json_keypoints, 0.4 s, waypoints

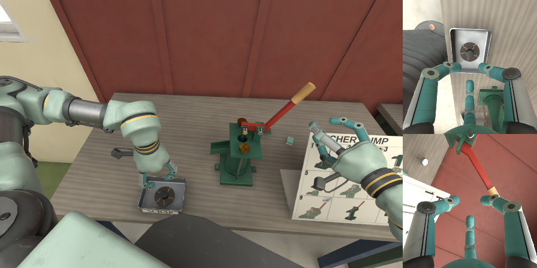R 531 -89 315, 77 63 -12, 9 8 99, 46, tips 0 -31 147, 27 15 146, -27 16 146. L 310 286 143, 0 0 -100, 58 81 0, 38, tips 0 27 146, 23 -14 146, -23 -13 146. Base. Head 26 48. Camera 96 35 674, 60 29 -74, 44 -90 0
{"right": {"points": [439.1, -163.9, 329.1, 528.4, -91.0, 282.1, 534.4, -86.0, 347.7], "thumb": [0.0, -31.0, 146.9], "index": [27.0, 15.3, 146.2], "middle": [-26.8, 15.5, 146.4]}, "left": {"points": [309.7, 286.5, 262.8, 326.7, 309.5, 142.7, 293.2, 262.6, 142.8], "thumb": [0.0, 27.1, 146.4], "index": [23.1, -13.6, 146.1], "middle": [-22.8, -13.4, 146.4]}, "base": [0.0, 0.0, 0.000], "head": [0.454, 0.837]}

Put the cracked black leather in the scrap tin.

{"right": {"points": [439.2, -163.9, 328.9, 528.5, -91.0, 281.8, 534.5, -86.0, 347.8], "thumb": [0.0, -31.0, 147.0], "index": [27.0, 15.2, 146.2], "middle": [-26.9, 15.5, 146.6]}, "left": {"points": [310.5, 286.5, 266.4, 327.2, 309.4, 146.3, 293.8, 262.8, 146.5], "thumb": [0.0, 26.5, 146.3], "index": [22.8, -13.2, 146.1], "middle": [-23.2, -13.3, 146.4]}, "base": [0.1, 0.0, 0.000]}
